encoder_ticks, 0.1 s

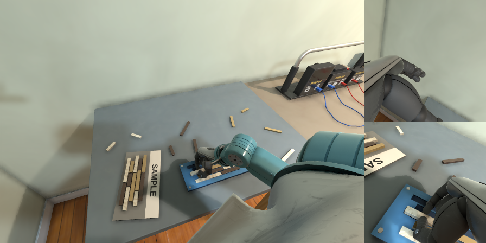R joints -28 30 10 135 26 -71 47, 301 -298 873, -2 37 -93, 89 -41 -19, 1, tips 18 35 106, 18 57 108, 6 45 63. L joints 97 28 -27 108 68 -103 107, 461 94 1454, 22 -83 -51, -94 -32 11, 96, tips 15 12 123, 21 -106 124, 4 -106 125. Torso joints 370. Base. Head -41 44. Camera 110 -53 1430, 54 -47 -70, -65 -76 0
1731,2384,2167,3589,2348,1242,2587,1,18,35,106,18,57,108,6,45,63,3155,2364,1737,3279,2821,878,3266,96,15,12,123,21,-106,124,4,-106,125,370,0,0,2048,1584,2553

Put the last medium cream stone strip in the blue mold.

1730,2383,2163,3581,2346,1252,2582,0,19,40,104,19,52,105,6,45,63,3155,2364,1737,3279,2821,878,3266,96,15,12,123,21,-106,124,4,-106,125,370,0,0,2048,1585,2553
